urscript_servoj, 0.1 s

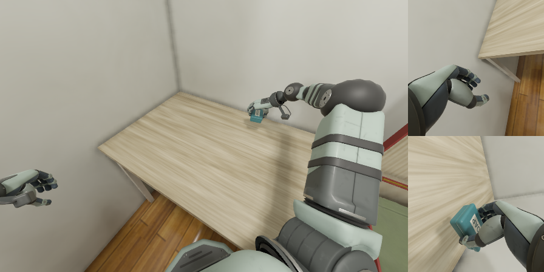R joints 135 34 -30 65 -50 -32 -63, 571 -478 96, 27 -19 -94, 64 77 2, 52, tips 13 5 104, 18 69 105, 3 70 105, -10 71 102. L joints 170 66 45 134 79 -7 -24, 399 307 164, 0 1 -100, -100 -9 0, 30, tips 13 -18 104, 18 -61 105, 3 -61 105, -11 -61 103. Torso joints 571. Base. Head -20 46. Camera 130 -28 526, 65 -24 -72, -34 -94 0
servoj([2.3620, 0.6008, -0.5240, 1.1428, -0.8669, -0.5661, -1.1005]) # right
rq_move(90) # right
set_thumb([0.013, 0.005, 0.104]) # right
set_index([0.018, 0.069, 0.105]) # right
set_middle([0.003, 0.070, 0.105]) # right
set_ring([-0.010, 0.071, 0.102]) # right
servoj([2.9661, 1.1595, 0.7835, 2.3422, 1.3714, -0.1144, -0.4228]) # left
rq_move(159) # left
set_thumb([0.013, -0.018, 0.104]) # left
set_index([0.018, -0.061, 0.105]) # left
set_middle([0.003, -0.061, 0.105]) # left
set_ring([-0.011, -0.061, 0.103]) # left
set_torso([0.571])
set_base([0.000, 0.000, 0.0000])
set_head([-0.3486, 0.7990])

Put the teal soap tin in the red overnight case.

servoj([2.4950, 0.4608, -0.6137, 1.3896, -0.8202, -0.4563, -1.0871]) # right
rq_move(137) # right
set_thumb([0.012, 0.022, 0.103]) # right
set_index([0.018, 0.059, 0.104]) # right
set_middle([0.004, 0.065, 0.104]) # right
set_ring([-0.011, 0.068, 0.102]) # right
servoj([2.9662, 1.1600, 0.7835, 2.3410, 1.3711, -0.1146, -0.4240]) # left
set_index([0.017, -0.062, 0.105]) # left
set_base([0.000, 0.000, -0.0005])
